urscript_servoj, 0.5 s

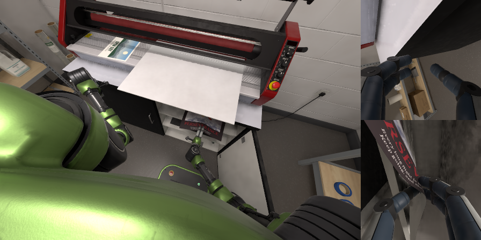R joints -50 -8 81 -52 -50 78, 497 2 665, 100 -2 1, -1 1 100, 0, tips 0 -7 146, 12 4 147, -12 6 148. L joints 56 24 99 1 -111 -4, 443 736 884, 49 62 -61, -38 -48 -79, 30, tips 0 24 145, 12 -23 147, -12 -23 147. Torso joints 506. Camera 93 24 1493, 44 16 -88, 34 -94 0
servoj([-0.8696, -0.1468, 1.4153, -0.9140, -0.8671, 1.3613]) # right
rq_move(255) # right
set_thumb([0.000, -0.007, 0.146]) # right
set_index([0.012, 0.004, 0.147]) # right
set_middle([-0.012, 0.006, 0.148]) # right
servoj([0.9730, 0.4219, 1.7291, 0.0172, -1.9362, -0.0674]) # left
rq_move(195) # left
set_thumb([0.000, 0.024, 0.145]) # left
set_index([0.012, -0.023, 0.147]) # left
set_middle([-0.012, -0.023, 0.147]) # left
set_torso([0.506])

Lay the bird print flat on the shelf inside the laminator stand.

servoj([-0.7828, -0.0542, 1.2348, -0.8072, -0.7659, 1.2807]) # right
set_thumb([0.000, 0.002, 0.142]) # right
set_index([0.012, -0.003, 0.144]) # right
set_middle([-0.012, -0.002, 0.144]) # right
servoj([0.9733, 0.4211, 1.7306, 0.0174, -1.9366, -0.0675]) # left
rq_move(196) # left
